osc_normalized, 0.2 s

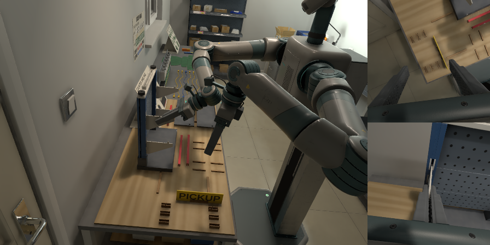R 672 152 293, 83 1 -56, 2 -100 0, 3. L 459 399 381, 20 -6 -98, -26 -97 0, 90. Base. Camera 550 1064 861, 1 -85 -53, -100 -6 7

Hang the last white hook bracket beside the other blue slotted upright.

[0.000, 0.002, 0.000, 0.003, 0.004, 0.000, 1.00, 0.000, 0.000, 0.000, 0.000, 0.000, 0.000, -0.41, 0.000, 0.000, 0.000]
